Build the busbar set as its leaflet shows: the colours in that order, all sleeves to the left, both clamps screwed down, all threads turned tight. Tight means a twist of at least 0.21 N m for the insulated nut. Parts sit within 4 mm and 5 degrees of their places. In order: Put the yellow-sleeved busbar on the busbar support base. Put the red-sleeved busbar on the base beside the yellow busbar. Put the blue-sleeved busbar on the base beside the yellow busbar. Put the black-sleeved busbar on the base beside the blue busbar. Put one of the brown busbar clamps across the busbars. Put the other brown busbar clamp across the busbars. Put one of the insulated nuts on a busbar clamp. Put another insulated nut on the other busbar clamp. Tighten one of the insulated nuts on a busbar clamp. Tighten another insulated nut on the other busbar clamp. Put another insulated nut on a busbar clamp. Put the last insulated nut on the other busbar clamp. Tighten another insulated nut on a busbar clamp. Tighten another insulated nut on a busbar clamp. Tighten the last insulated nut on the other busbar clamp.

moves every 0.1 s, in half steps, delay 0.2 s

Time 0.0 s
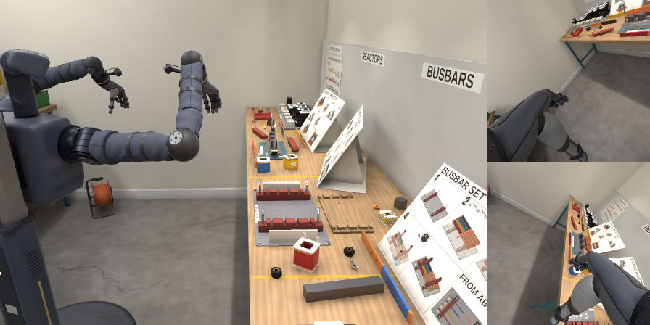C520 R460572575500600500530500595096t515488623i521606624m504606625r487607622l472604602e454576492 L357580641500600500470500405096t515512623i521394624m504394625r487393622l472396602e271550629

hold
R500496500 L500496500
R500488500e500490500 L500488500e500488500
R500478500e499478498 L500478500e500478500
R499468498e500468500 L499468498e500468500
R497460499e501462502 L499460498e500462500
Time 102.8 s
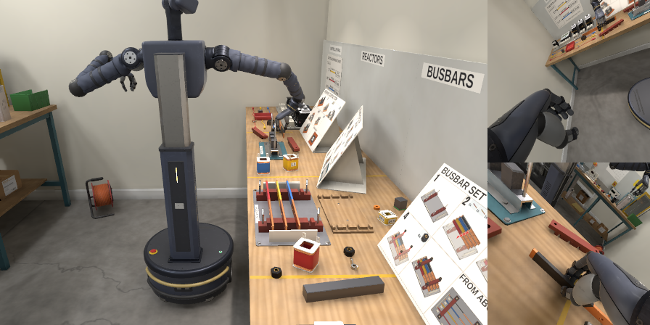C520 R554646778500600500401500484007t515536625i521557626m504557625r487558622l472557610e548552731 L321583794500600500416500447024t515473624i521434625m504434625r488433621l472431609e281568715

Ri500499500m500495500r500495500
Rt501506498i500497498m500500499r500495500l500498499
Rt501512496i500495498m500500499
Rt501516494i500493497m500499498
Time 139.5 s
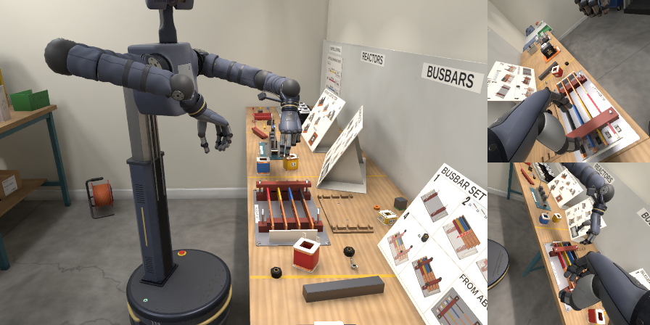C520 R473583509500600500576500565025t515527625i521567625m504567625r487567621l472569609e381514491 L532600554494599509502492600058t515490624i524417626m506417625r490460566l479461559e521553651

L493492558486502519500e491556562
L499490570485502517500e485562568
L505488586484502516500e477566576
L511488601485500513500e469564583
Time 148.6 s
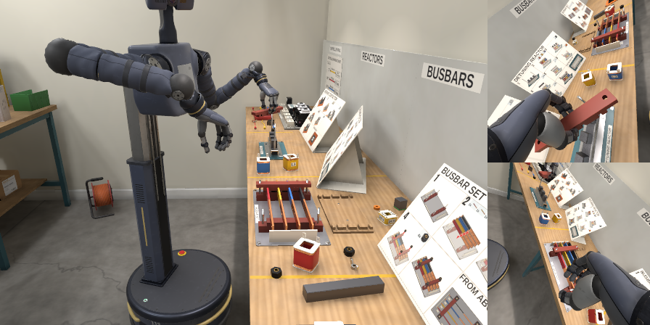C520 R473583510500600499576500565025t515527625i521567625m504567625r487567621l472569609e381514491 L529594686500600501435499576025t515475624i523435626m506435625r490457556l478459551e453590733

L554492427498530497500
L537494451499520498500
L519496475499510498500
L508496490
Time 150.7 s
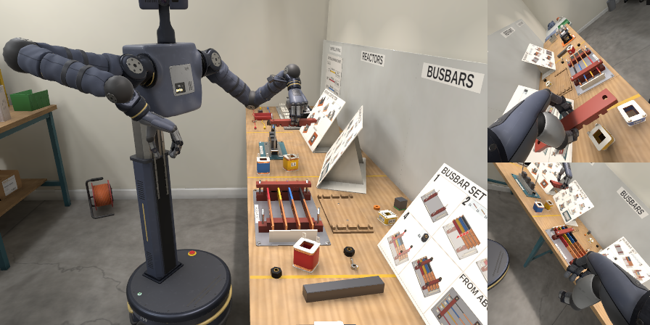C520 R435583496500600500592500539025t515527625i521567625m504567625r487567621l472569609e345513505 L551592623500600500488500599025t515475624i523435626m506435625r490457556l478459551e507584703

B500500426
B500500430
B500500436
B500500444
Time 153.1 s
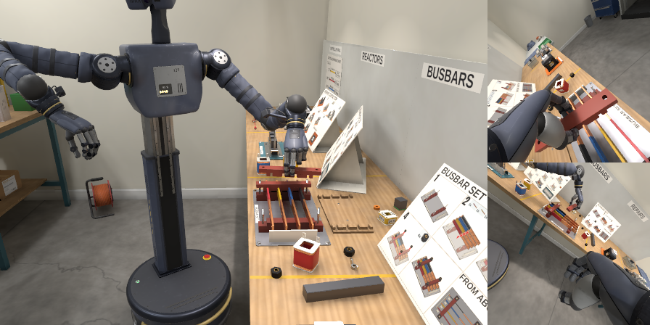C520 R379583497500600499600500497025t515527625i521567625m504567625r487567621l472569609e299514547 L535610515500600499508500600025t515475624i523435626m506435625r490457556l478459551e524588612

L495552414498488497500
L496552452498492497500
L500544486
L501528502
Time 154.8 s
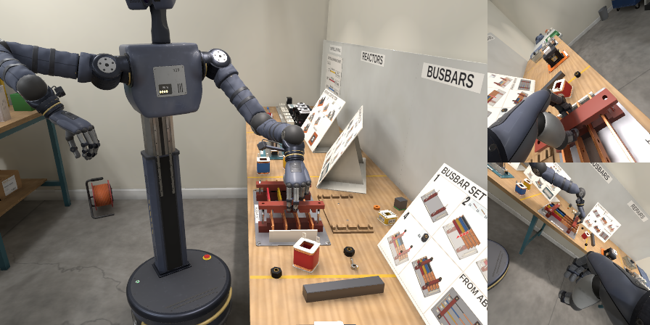C520 R379583497500600500600500497025t515527625i521567625m504567625r487567621l472569609e299514547 L534629497501600496499504600025t515475624i523435626m506435625r490457556l478459551e515589600

L500516500
L498504501
hold
hold
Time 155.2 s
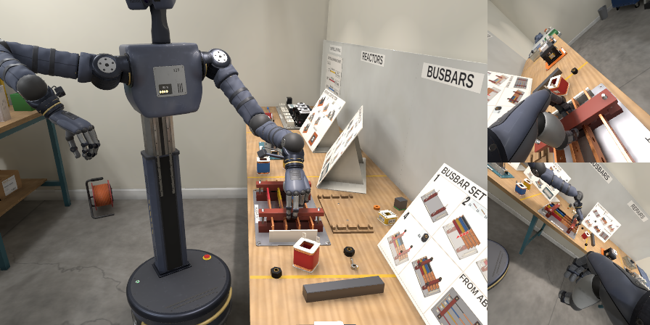C520 R379583497500600500600500497025t515527625i521567625m504567625r487567621l472569609e299514547 L534634497501600496500504600025t515475624i523435626m506435625r490457556l478459551e514590600

L500498500
hold
L500498500t501485497i499508498m500508497
Lt500495499i500503499m500503499
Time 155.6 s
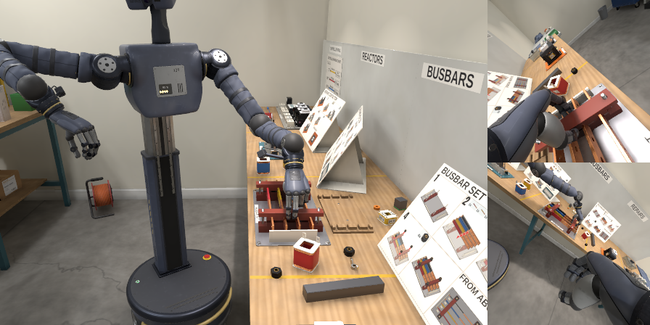C520 R379583497500600500600500497025t515527625i521567625m504567625r487567621l472569609e299514547 L534634497501600496499504600025t515475624i523435626m506435625r490457556l478459551e514590600

Lt500501500i500499500m500499500
L500496500t500502500i500498500m500498500
Lt500503500i500497500m500497500
L499492503t500503500i500496500m500496500
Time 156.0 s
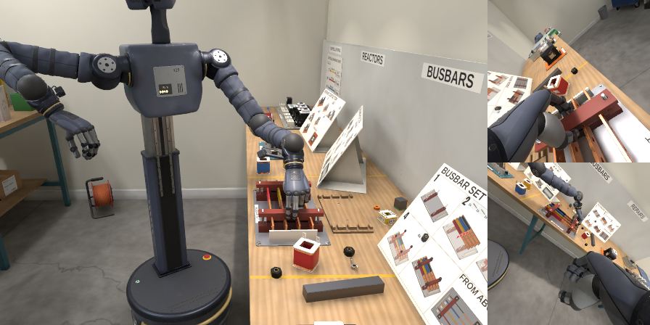C520 R379583497500600500600500497025t515527625i521567625m504567625r487567621l472569609e299514547 L534634497501600496499504600028t515477625i524434626m506434626r490457556l478459551e514590600

L499484503t500510500i500487500m500488500r500502504l500500503
L501464502t500511500i500485500m500486500r500501504l500501503
L502440503t500508500r500502507l501502506
L503418522500504500500r500501504
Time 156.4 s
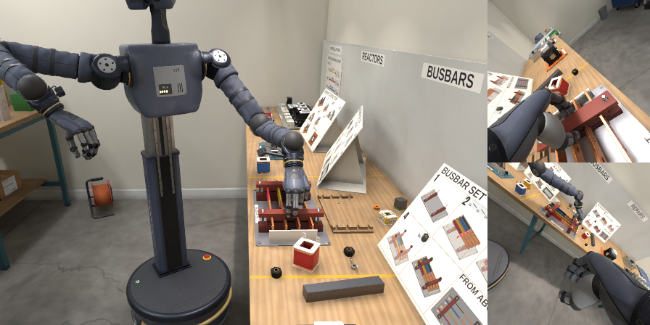C520 R379583497500600500600500497025t515527625i521567625m504567625r487567621l472569609e299514547 L534631498501600496500504600044t515484625i524424626m506425626r490458558l478459553e515589600

L502404547501508502500r500500503l500500503
L505406579501510502500r500500502l500500502
L505416600503514501500r500500502
L507424606503514501500r500500502
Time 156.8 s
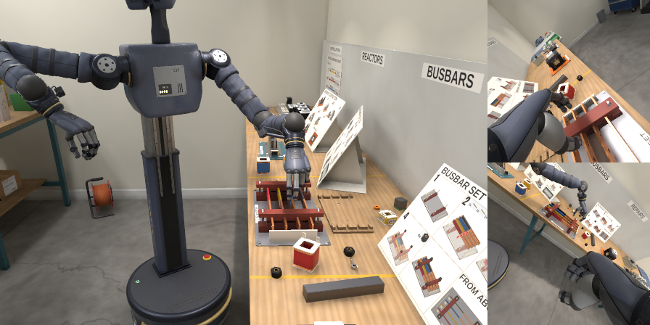C520 R379583497500600500600500497025t515527625i521567625m504567625r487567621l472569609e299514547 L534615502501600496502504600057t515489625i524417626m506418626r490459563l479460558e519588603

L506432598503514501500i500501500r500500502l500500501e531494561
L504450574503512501500r500501501
L502466549501508502500
L502482525
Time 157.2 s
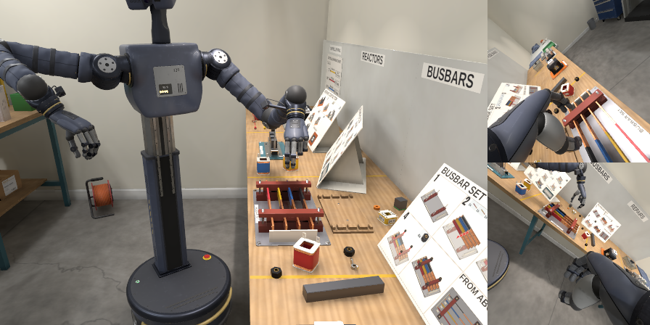C520 R379583498500600500600500497025t515527625i521567625m504567625r487567621l472569609e299514547 L535596526501600496513504599057t515490625i524417626m506417625r490459566l478461559e529587620

L501494509
hold
hold
hold
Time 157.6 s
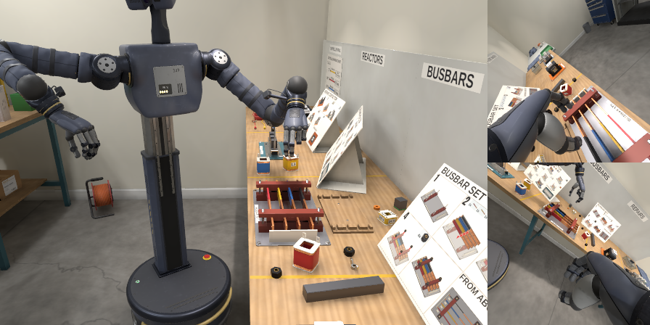C520 R379583497500600500600500497025t515527625i521567625m504567625r487567621l472569609e299514547 L536593531500600496516504599057t515490625i524417626m506417625r490460566l478461560e530586622

B500500505
B500500513
B500500523
B500500532
R504498499 L504502502 B500500541
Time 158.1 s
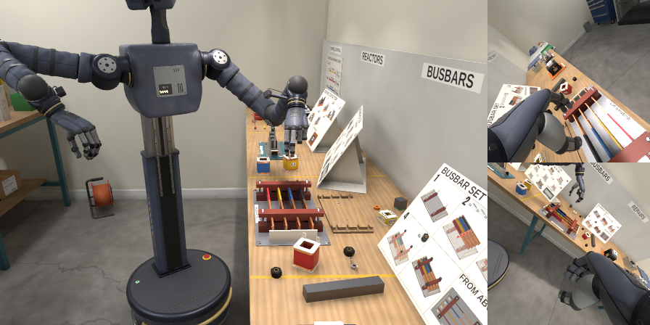C520 R381583497500600500600500499025t515527625i521567625m504567625r487567621l472569609e300514545 L537593533500600497514503599057t515490625i524417626m506417625r490460566l478461560e530586624

B500500549
R501500502 L501500502 B500500556
R501500502 B500500562
R501500502 B500500568
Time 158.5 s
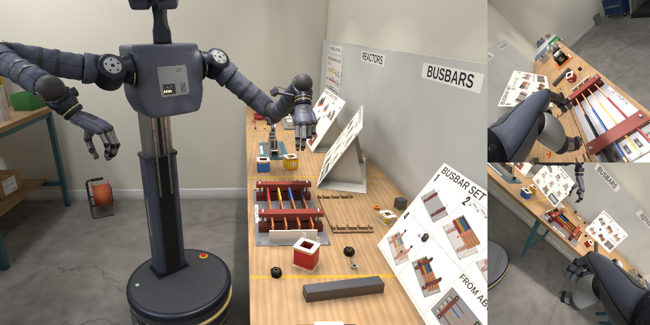C520 R397583494500600500599500511025t515527625i521567625m504567625r487567621l472569609e311514532 L547593549501600497502503600057t515490625i524417626m506417625r490460566l478461560e529586639

L501500502 B500500573
R501500502 L502500503 B500500576
B500500578
B500500579
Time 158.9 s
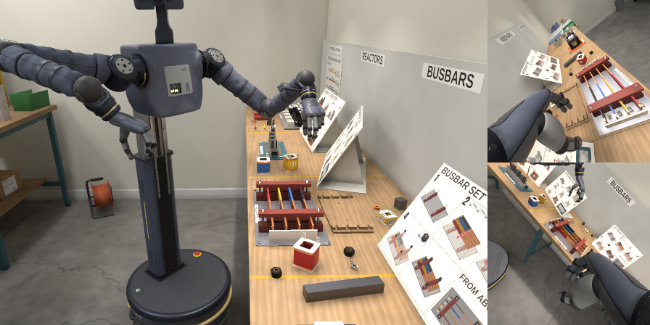C520 R424583494500600500595500531025t515527625i521567625m504567625r487567621l472569609e332514513 L560593579501600497481503598057t515490625i524417626m506417625r490460566l478461560e524586663

B500500580
B500500579
B500500577
B500500574
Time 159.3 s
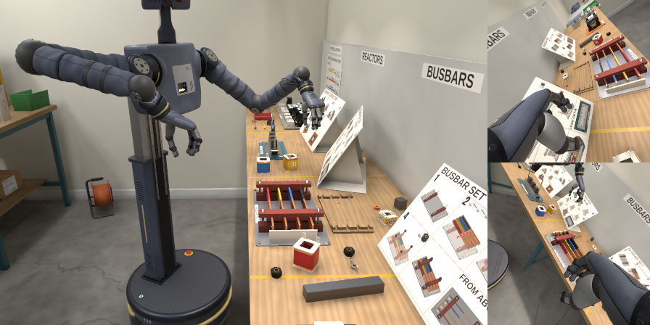C520 R459583503500600500583500556025t515527625i521567625m504567625r487567621l472569609e369514494 L567593621502600497455503589057t515490625i524417626m506417625r490460566l478461560e507586695

B500500569
B500500564
B500500558
B500500551
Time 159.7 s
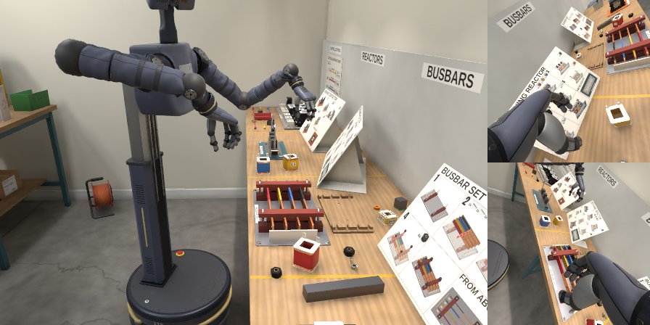C520 R483583515500600500570500571025t515527625i521567625m504567625r487567621l472569609e392514489 L565593652502600498439503579057t515490625i524417626m506417625r490460566l478461560e494586710

R499500498 L499500498 B500500543
B500500535
L499498496501500502500 B500500526
R499500498 B500500516
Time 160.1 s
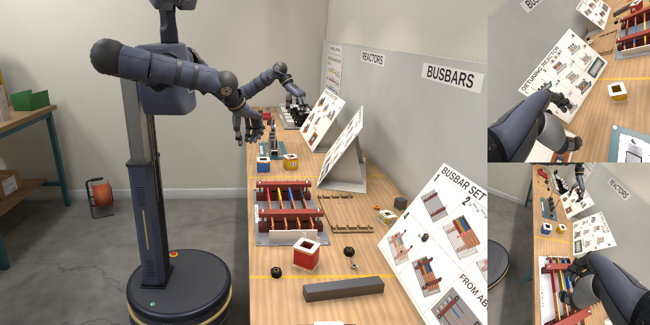C520 R500583529500600500557500582025t515527625i521567625m504567625r487567621l472569609e417514488 L557593678503600498426503567057t515490625i524417626m506417625r490460566l478461560e476586724

R498500497 L501500497 B500500507
hold
hold
hold
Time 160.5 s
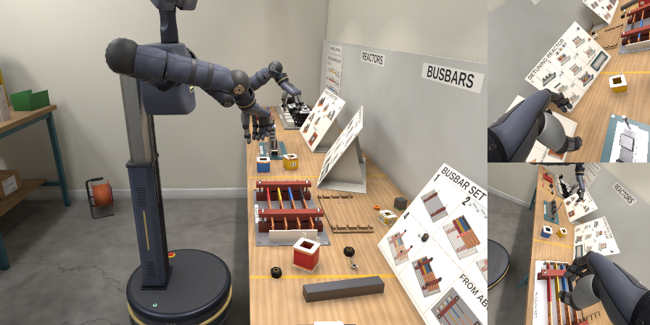C520 R504583533500600500554500584025t515527625i521567625m504567625r487567621l472569609e421514488 L555593684502600498423503564057t515490625i524417626m506417625r490460566l478461560e474586726

hold
L496504527500492500500t500498500i500502500m500503500
L494510555500482500500t500495500i500504500m500505500
L489514584500470500500m500505500
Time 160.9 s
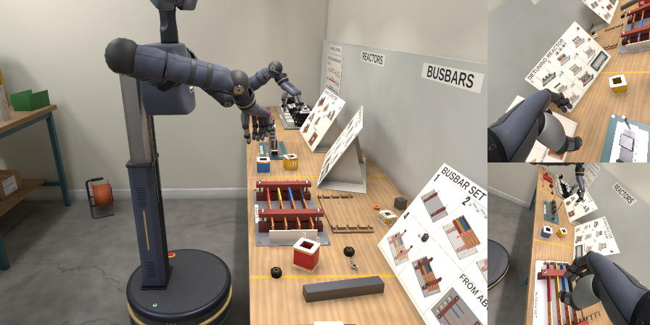C520 R504583532500600500554500584025t515527625i521567625m504567625r487567621l472569609e421514488 L555593686502600499421503562056t515489625i524418626m506418626r490460566l478461560e473586727

L488518607500462500500t500496500i500504500
L485520621501460502500i500502499m500502499l501500500
L485520624501458502500t501491499i500506499m500505499r500499498l501500498
L486520625501456502500t500498500i500502500m500501500r500499500l501500500
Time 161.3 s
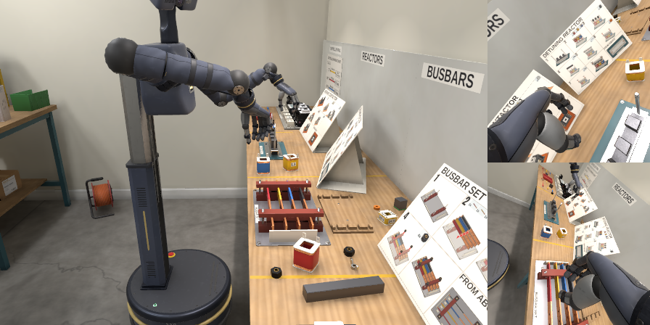C520 R504583532500600500554500584025t515527625i521567625m504567625r487567621l472569609e421514488 L552597708502600499408502539046t515484625i523423626m506423625r490460566l478461560e462586735

L487522624501456502500i500499500r500500501e457498522
L487522624500458500500i500498500e463498517
L485522624500458500500t500502500m500499500e468496517
L486520625501456502500e477494516
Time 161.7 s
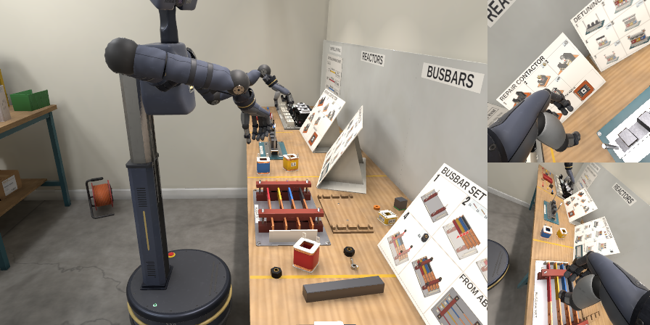C520 R504583532500600500554500584025t515527625i521567625m504567625r487567621l472569609e421514488 L549602736501600499400502507043t515482625i524424625m506424625r490460566l479461559e452585741

L486520625501456502500e485492513
L486520625501458502500
L486522623501458502500
L487528620501458502500
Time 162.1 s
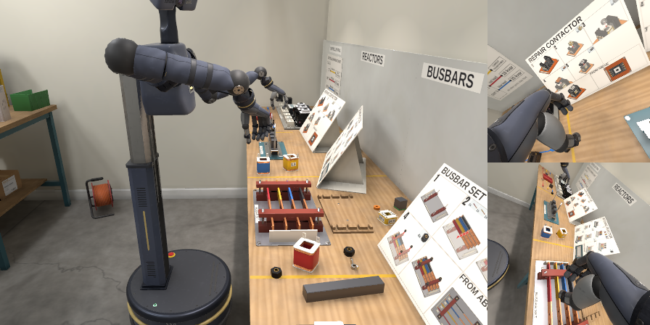C520 R504583532500600500554500584025t515527625i521567625m504567625r487567621l472569609e421514488 L546606764501600499403500474044t515483624i524424625m506424625r490460566l479461560e448583744

L488536612501462502500
L493558582502472499500
L495578549502482499500
L497586521
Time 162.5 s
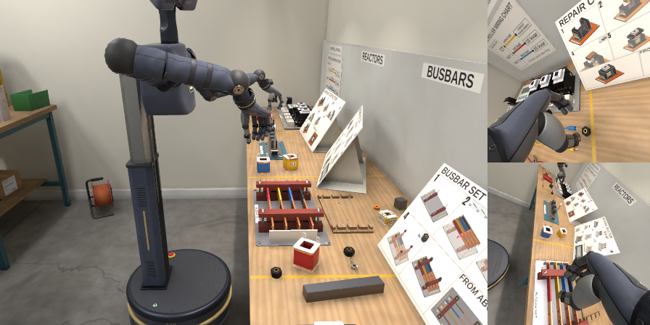C520 R504583533500600500554500584025t515527625i521567625m504567625r487567621l472569609e421514488 L543615787500600499414500449044t515483624i524424625m506424625r490460566l479461560e450582745

L501584504503498501500
L502572499
L502552496500500500500
L501528497
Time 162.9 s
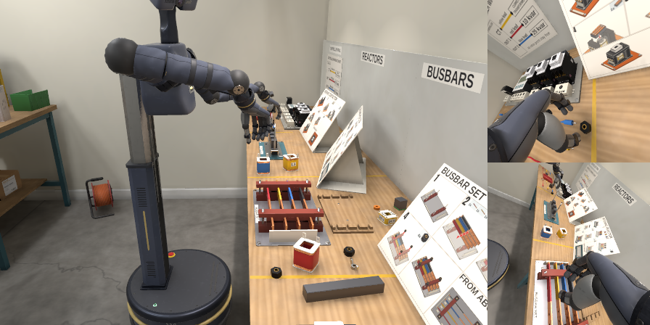C520 R504583532500600500554500584025t515527625i521567625m504567625r487567621l472569609e421514488 L542631790500600500416500445044t515483624i524424625m506424625r490460566l479461560e451585742

L500510500
L500502500
hold
hold
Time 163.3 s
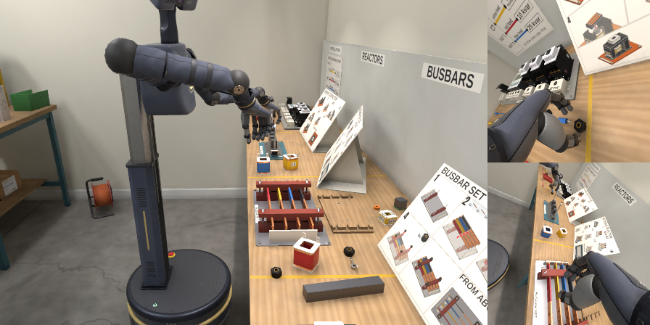C520 R504583532500600500554500584025t515527625i521567625m504567625r487567621l472569609e421514488 L542637790500600500416500445044t515483624i524424625m506424625r490460566l479461560e452587740

hold
L498520501t500494500i500505500m500505500
L498540501500498500500
L497548499t500495500i500504500m500505500
L498542501t500495500i500504500m500505500
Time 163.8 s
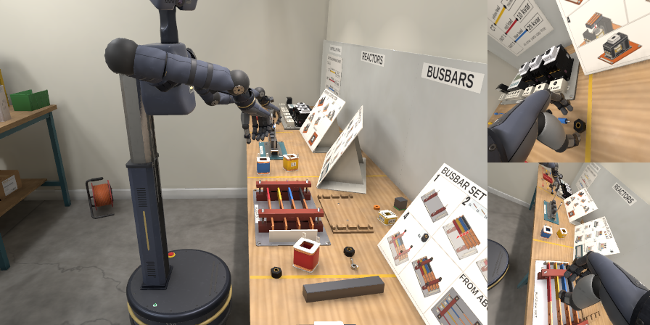C520 R504583532500600500554500584025t515527625i521567625m504567625r487567621l472569609e421514488 L542640790500600499416500445039t515480625i524426625m506426625r490460566l479461560e453587739

L499526498t500496500i500504500m500505500
Lt500496500i500504500m500505500
Lt500495500i500504500m500505500
Lt500495500i500504500m500505500
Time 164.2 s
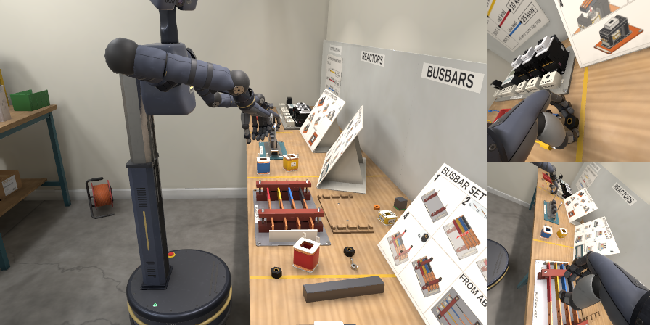C520 R504583532500600500554500584025t515527625i521567625m504567625r487567621l472569609e421514488 L542647790500600499417500445028t515475625i524431625m506432625r490460566l479461560e454588737

Lt499500500i500505500m500499500
Lt500495499i500501500m500502499
Lt501489497i499503499m500505498r500500498l500500498
Lt502482495i499505498m500508497r500500497
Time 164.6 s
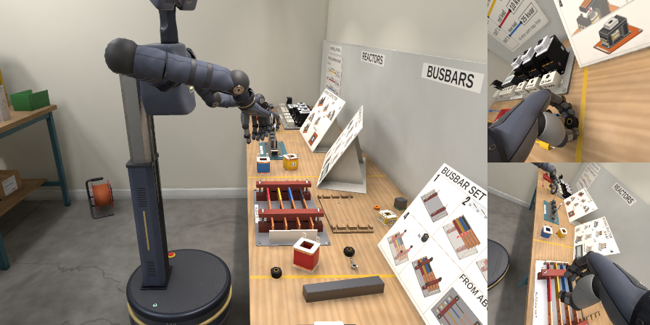C520 R504583532500600500554500584025t515527625i521567625m504567625r487567621l472569609e421514488 L542647790500600500417500445025t515474625i524435626m506434626r490460566l479461560e453588737

Lt502483495i499507498m500508497r500500497l500500497
L500496500t501483495i499508498m499509497r500500497
L500482500r500500497l501500498
L499464503r500500497l501499498
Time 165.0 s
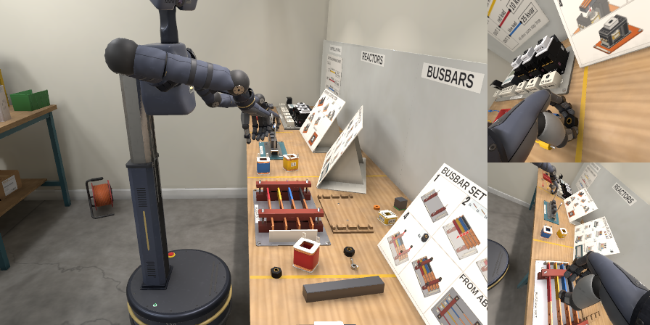C520 R504583532500600500554500584025t515527625i521567625m504567625r487567621l472569609e421514488 L542647790500600500417500445022t516471624i524434625m507435625r490460563l479460557e453588737

L498450501t501489497i499506498m500507497r500500497l500499498
L500444500r500500497l500500498
L500450500t500489497m500506498l500500498
L500464500t500488497r500499498l500499498
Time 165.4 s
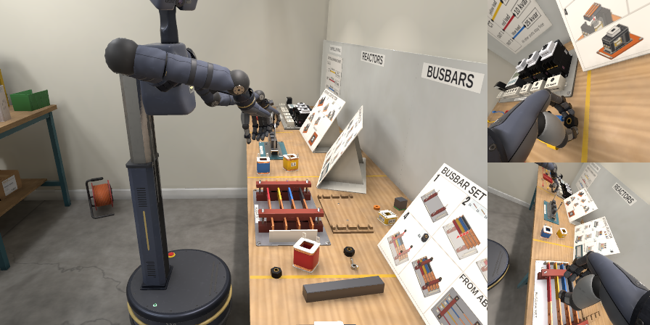C520 R504583532500600500554500584025t515527625i521567625m504567625r487567621l472569609e421514488 L542640790500600500417500445022t516471624i523435625m506435625r490460560l479460554e452587739

L500482500
L500494500
Li500505499r499499499l500499499
L500500500
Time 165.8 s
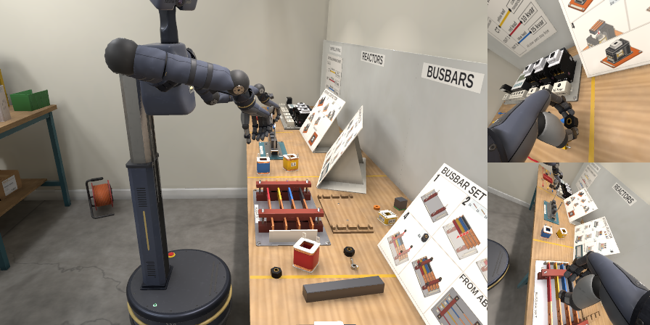C520 R504583532500600500554500584025t515527625i521567625m504567625r487567621l472569609e421514488 L542632790500600500417500445022t516472624i523435625m506435625r491459557l479459552e451586741

hold
Rt500496501i500505502m500502501r500499500 Lr500498499
Rt500485502i501517503m500512502r501488493l502495499
Rt500471501i502530501m501526502r502475476l505481489
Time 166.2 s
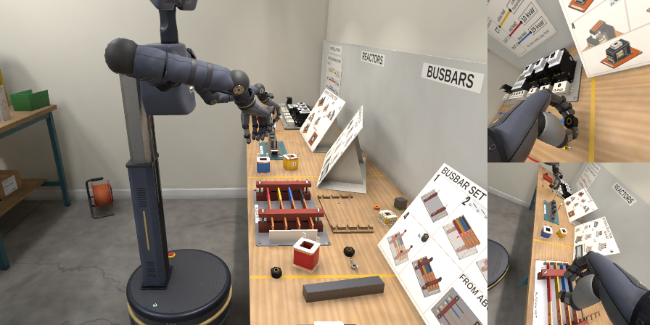C520 R504583532500600500554500584026t515526625i521567625m504567625r487567621l472569609e421514488 L542632790500600500417500445022t516472624i524435625m506435625r490458557l478458551e451586741

Rt500468497i502530497m502533499r503475455l508469468
Rt500476496i502520496m502526497r502487458l505477459
Rt500488497l501493466
Rm500505499r500502490l500500485
